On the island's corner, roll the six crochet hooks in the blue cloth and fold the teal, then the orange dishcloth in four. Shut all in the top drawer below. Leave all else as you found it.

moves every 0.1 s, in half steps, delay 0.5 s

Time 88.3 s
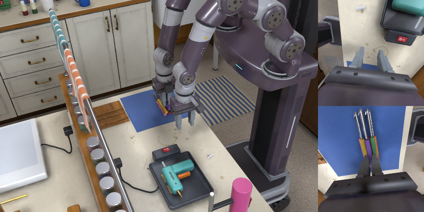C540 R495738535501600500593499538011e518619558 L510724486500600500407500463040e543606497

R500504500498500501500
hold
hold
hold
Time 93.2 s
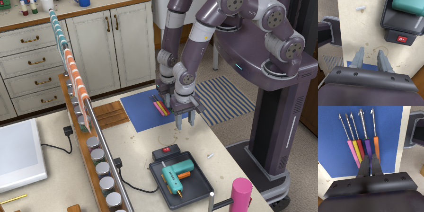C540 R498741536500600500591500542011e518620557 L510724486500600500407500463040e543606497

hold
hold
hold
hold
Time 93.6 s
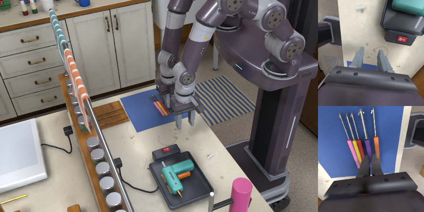C540 R498741536500600500590500543012e518621557 L510724486500600500407500463040e543606497

R503488500
R503480500
R503480500
R502486506497502500500
R502490524
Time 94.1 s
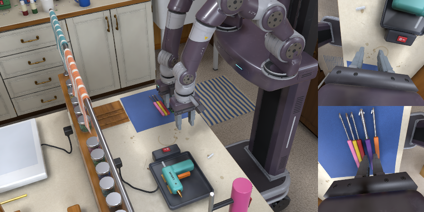C540 R498741536500600500590500543015e518621557 L510724486500600500407500463040e543606497

R499496547500504500497
R497500564
R495498568500504500500
R494500556
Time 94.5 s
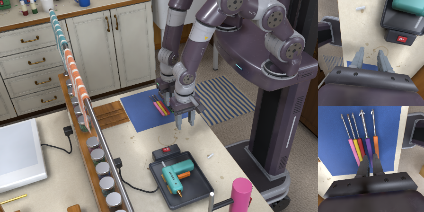C540 R499738536500600500591500543015e519618558 L510724486500600500407500463040e543606497

R493504539
R494508528
R496510521
R499506511
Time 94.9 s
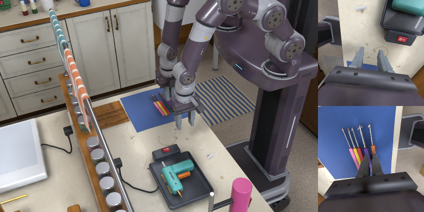C540 R498737547500600499592500540012e517615565 L510724486500600500407500463040e543606497

hold
hold
hold
R500500500
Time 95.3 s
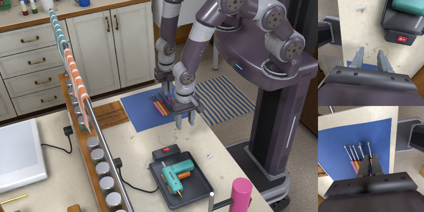C540 R496739555500600499592500539012e514616568 L510724486500600500407500463040e543606497

R500506500
R501510502
R501510502
R500510500501500502500
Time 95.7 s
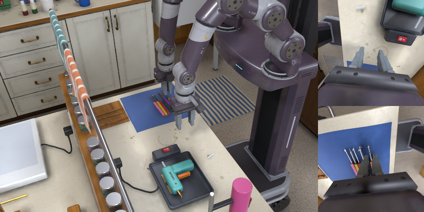C540 R496739556500600499592500539012e514616569 L510724486500600500407500463040e543606497

R500510500
R501510502
R500510500
R500508500
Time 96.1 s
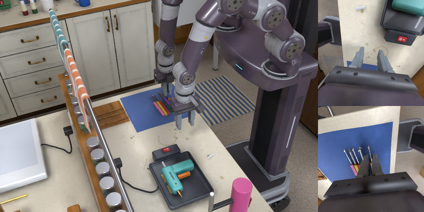C540 R496741555500600500592500539012e513618568 L510724486500600500407500463040e543606497

hold
hold
hold
R501500502500500500496
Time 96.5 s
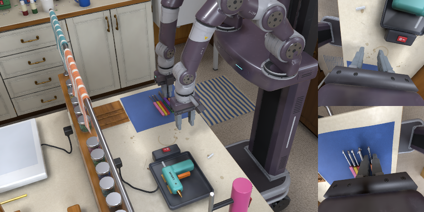C540 R496744555500600500592500539012e512620567 L510724486500600500407500463040e543606497

hold
hold
hold
hold
R503498500500500500497
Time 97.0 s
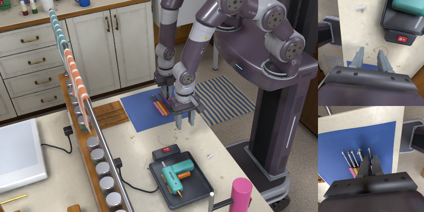C540 R496744555500600500592500539012e512621567 L510724486500600500407500463040e543606497

hold
hold
hold
hold
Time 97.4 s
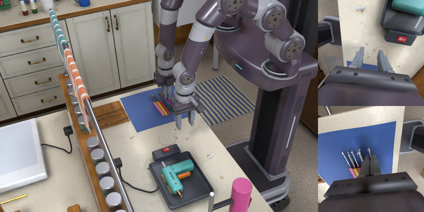C540 R495745555500600500592500539006e512621567 L510724486500600500407500463040e543606497

R501480502500500500504
R501464502
R500464500
R497474500
R485484494500498500500
R470492488500496500500
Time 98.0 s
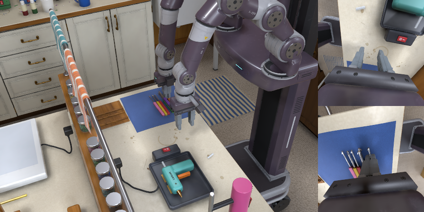C540 R496744555500600500592500539004e512619567 L510724486500600500407500463040e543606497

R459498484500496500500
R459498484500496500500
R474502490
R489508496
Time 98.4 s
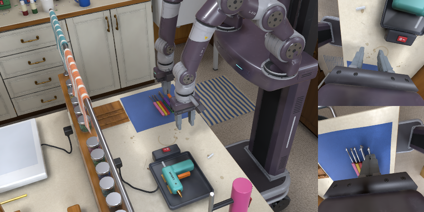C540 R495738555500600500592500539004e514615569 L510723486500600500407500463040e543606497

R496514498
R498518501
R501512502
hold
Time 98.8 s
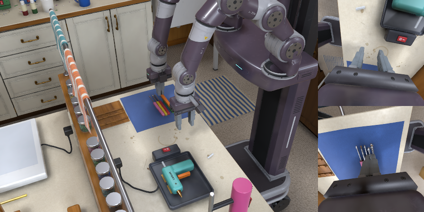C540 R487737552500600500591500542004e511618568 L510724486500600500407500463040e543606497

hold
R501502502
R500504500
R502502499497500500500
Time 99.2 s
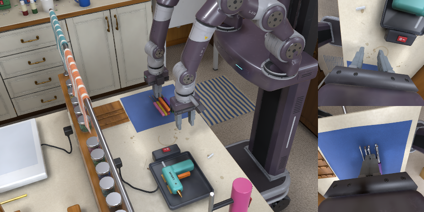C540 R485741551500600501591500542004e510621568 L510724486500600500407500463040e543606497

R503500500
hold
hold
R501498502501500502510
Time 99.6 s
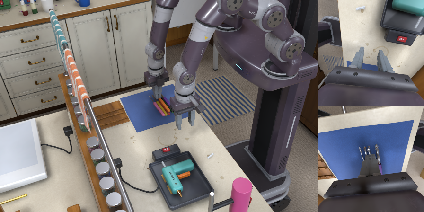C540 R485742551500600500591500542004e510621567 L510724486500600500407500463040e543606497

R500498500501500502506
R500498500500500500500
hold
hold
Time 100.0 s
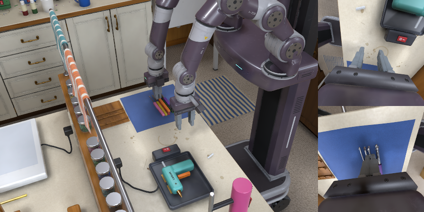C540 R486742551500600499591500542004e509621568 L510724486500600500407500463040e543606497

hold
R503486500
R504476502
R504474502
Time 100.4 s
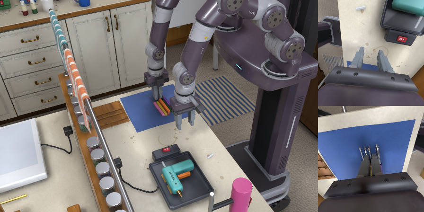C540 R485742551500600500591500542010e509621567 L510724486500600500407500463040e543606497

R503480500500500500519
R505486493
R509492482500502500528
R515494470
R518496462500502500521
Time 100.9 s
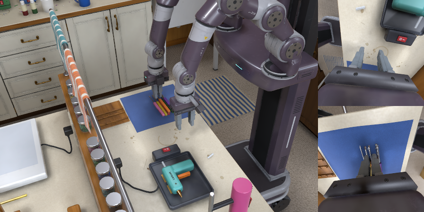C540 R486739551500600500591500542010e511618568 L510724486500600500407500463040e543606497

R520496461
R518498465
R515500470
R511502476
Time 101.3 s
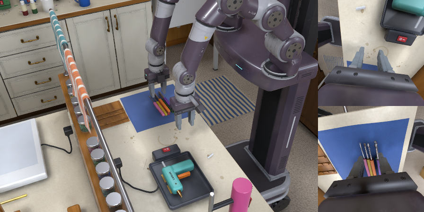C540 R487736549500600500591500542049e513617566 L510724486500600500407500463040e543606497

R509506482
R509510485
hold
hold
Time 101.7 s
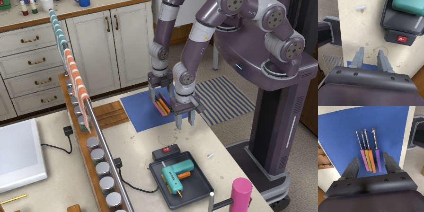C540 R491736541500600500591500541070e516618562 L510724486500600500407500463040e543606497

R501498502
hold
R501500502
R501506502
